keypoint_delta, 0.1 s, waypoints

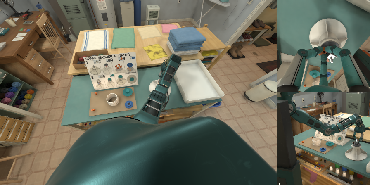R 209 619 518, -2 100 0, -2 0 -100, 11, tips 0 -12 152, 12 7 152, -13 7 152. Camera 767, 0 86 50, 100 0 0

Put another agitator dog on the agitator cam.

R500499500499500489500500511t500501499i499499499m501499499
